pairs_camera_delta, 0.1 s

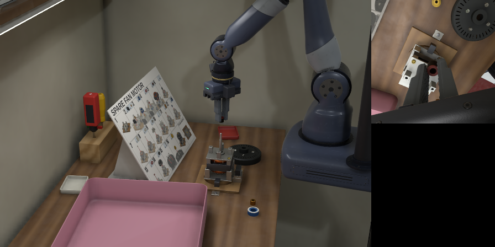R 113 -22 1823, 0 92 40, 83 -22 51, 15. Base. Camera 912, 0 -91 -41

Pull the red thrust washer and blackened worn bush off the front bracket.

position x=+3 y=+12 z=+53 rotation rx=+0.3 ry=-0.1 rz=+0.1 grip=-15
